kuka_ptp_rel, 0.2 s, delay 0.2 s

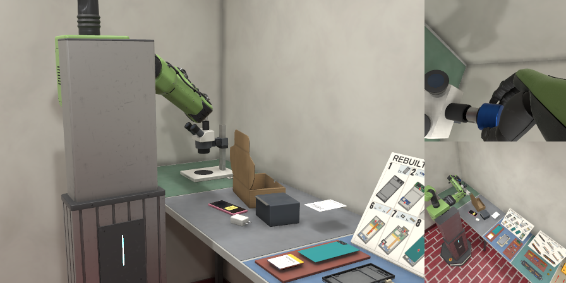R joints 27 52 88 -90 -1, 481 -630 315, -36 -61 -71, 87 -49 -1, 37, tips 17 20 124, 24 73 125, 6 72 125, -10 43 56. Torso joints 770. Base. Camera -1296 385 561, 84 -50 -19, -51 -86 0

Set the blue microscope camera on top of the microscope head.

PTP_REL {A1 -0.59, A2 -0.08, A3 -0.19, A4 0.83, A5 0.13}
GRIP(22.5)
